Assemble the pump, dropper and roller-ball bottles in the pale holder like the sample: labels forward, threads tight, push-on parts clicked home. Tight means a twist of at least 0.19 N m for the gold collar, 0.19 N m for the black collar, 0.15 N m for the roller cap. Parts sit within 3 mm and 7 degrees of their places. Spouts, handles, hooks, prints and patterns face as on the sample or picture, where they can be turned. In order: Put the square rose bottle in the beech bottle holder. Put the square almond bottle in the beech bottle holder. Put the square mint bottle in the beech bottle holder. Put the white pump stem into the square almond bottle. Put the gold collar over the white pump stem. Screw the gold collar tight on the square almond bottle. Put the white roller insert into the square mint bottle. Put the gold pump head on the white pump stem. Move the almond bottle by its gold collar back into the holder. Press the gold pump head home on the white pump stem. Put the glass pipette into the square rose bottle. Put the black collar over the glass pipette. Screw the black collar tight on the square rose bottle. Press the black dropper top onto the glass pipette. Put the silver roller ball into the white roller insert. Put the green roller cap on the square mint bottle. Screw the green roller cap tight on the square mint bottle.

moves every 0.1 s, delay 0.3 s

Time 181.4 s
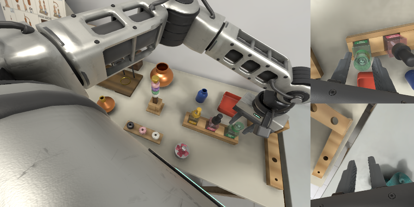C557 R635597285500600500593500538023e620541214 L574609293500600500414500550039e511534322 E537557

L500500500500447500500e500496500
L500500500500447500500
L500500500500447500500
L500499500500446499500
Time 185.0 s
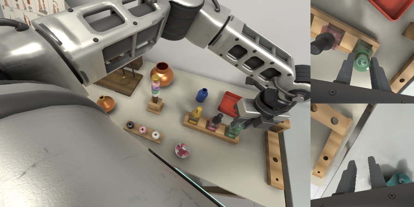C557 R636596285500600500593500538023e620541214 L574608294500600500594500467029e512531321 E537557

L500501500500549500500
L500500500500536500500
L500500500500523500500
L500500500500519500500
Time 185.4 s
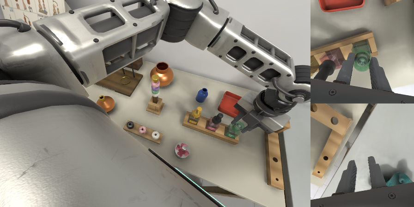C557 R636596285500600500593500538023e620541214 L575608294500600500544500410029e511532321 E537557

L500500500500519500500
L500500500500519500500
L501500500500524500500
L501500500500537500500
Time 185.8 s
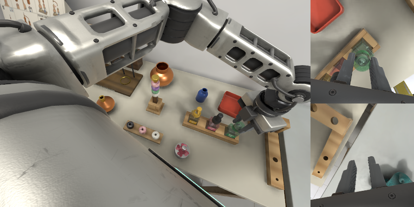C557 R636596285500600500593500538023e620541214 L574608293500600500506500400029e511532322 E537557

L500501500500549500500e500499500
L499501500500553500500
L499500501500554500500
L500500500500554500500
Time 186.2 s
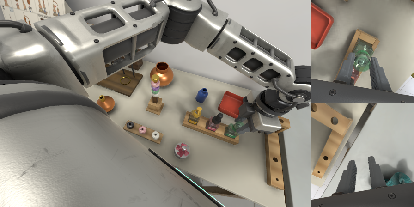C557 R636596285500600500593500538023e620541214 L575608293500600500465500406029e512532321 E537557

L500500500500554500500
L500501500500555500500
L500501500500555500500
L500501500500554500500
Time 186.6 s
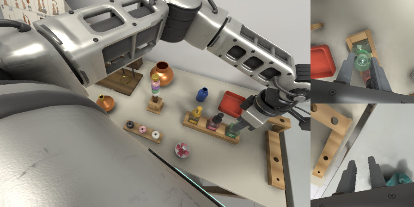C557 R636595285500600500593500538023e620540214 L574607293500600500409500459029e511532322 E537557

L500501500500554500500
L500501500500554500500
L500500500500555500500
L500500500500554500500
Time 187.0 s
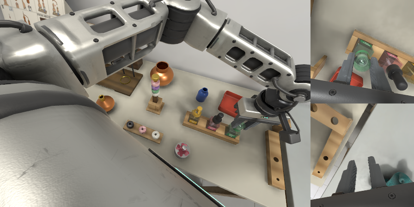C557 R636595285500600500593500538023e620540214 L574607293500600500407500537029e511533322 E537557

L500500500500554500500e501496499
L500501500500555500500
L500501500500546500500
L499501500500526500500
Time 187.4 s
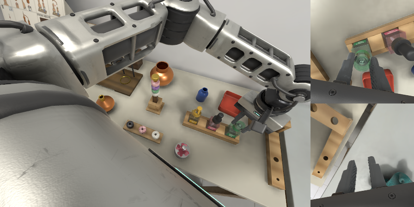C557 R635595285500600500593500538023e620540214 L574608293500600500461500592029e511533322 E537557

hold
hold
L500500500500500500511
hold
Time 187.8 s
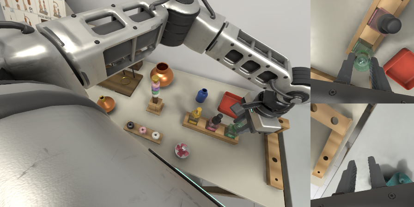C557 R636597285500600500593500538023e620541214 L574609293500600500513500599028e511534322 E537557

L500500500500499500500
L500500500500485500500
L500500500500466500500
L500500500500456500500
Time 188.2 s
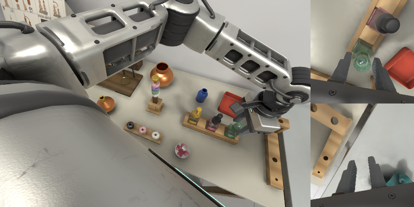C557 R635597285500600500593500538023e620541214 L574609293500600500513500599039e511534322 E537557

L500500500500454500500
L500500500500454500500
L500500500500454500500
L500500500500453500500
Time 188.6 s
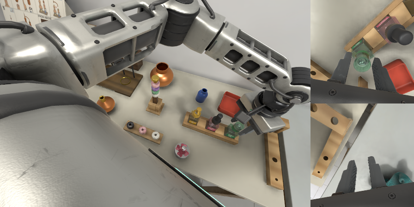C557 R636597285500600500593500538023e620541214 L574609293500600500456500590039e511534322 E537557

L500500500500453500500
L501500500500454500500
L501500500500454500500
L500500500500453500500
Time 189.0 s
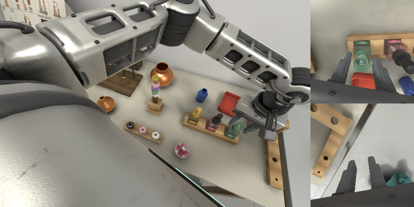C557 R636597285500600500593500538023e620541214 L574609293500600500412500548039e511534322 E537557

L500500500500455500500
L500500500500469500500
hold
hold
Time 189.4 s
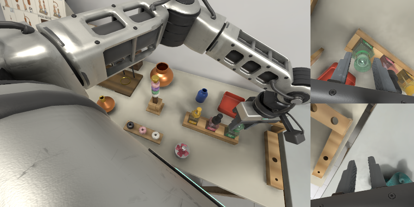C557 R636597285500600500593500538023e620541214 L575609293500600500404500473039e511534321 E537557

L500500500500500500485
hold
hold
hold
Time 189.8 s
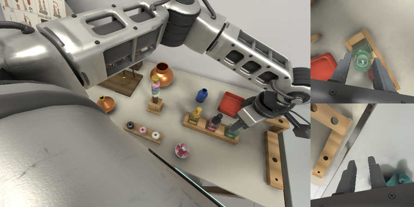C557 R636597285500600500593500538023e620541214 L574609293500600500407500462028e511534321 E537557

L500500500500501500496
L500500500500516500500
L500500500500534500500
L500500501500545500500
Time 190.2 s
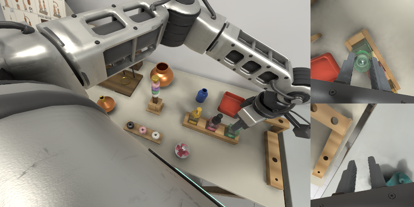C557 R636597285500600500593500538023e620541214 L574609293500600500406500465028e511534321 E537557

L500500501500547500505
L500500501500547500500
L500500499500548500500
L500501499500548500500
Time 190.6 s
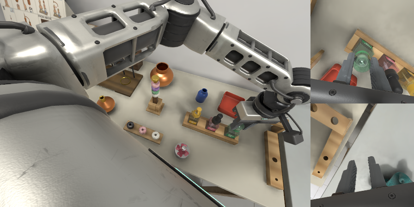C557 R636597285500600500593500538023e620541214 L574609294500600500402500520029e511535322 E537557

L500501500500547500500
L500501500500537500500
L499500500500525501500
L499500500500519500500
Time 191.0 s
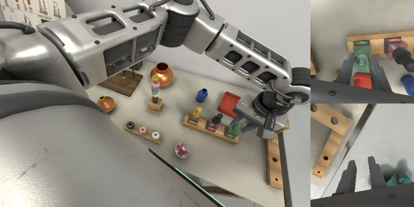C557 R636597285500600500593500538023e620541214 L575609294500600500442500582029e511535322 E537557

L500500500500516500500
L500500500500516500500
L501501501500517500500
L501501501500527500500
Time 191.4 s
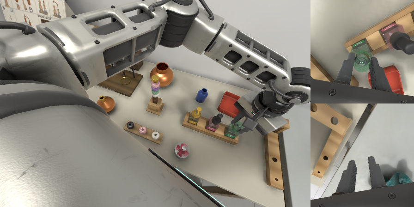C557 R636597285500600500593500538023e620541214 L574609293500600500466500594028e511535322 E537557

L500501500500537500500
L500500500501529500500
L500500500500513500500
L500500500500504500500
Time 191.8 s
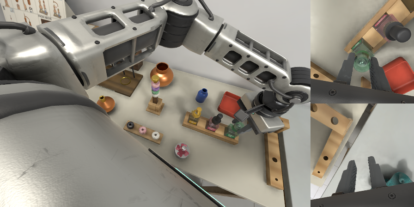C557 R636597285500600500593500538023e620541214 L574609293500600500507500600029e511535322 E537557

hold
L500500500500501500511
hold
L500500500500499500500
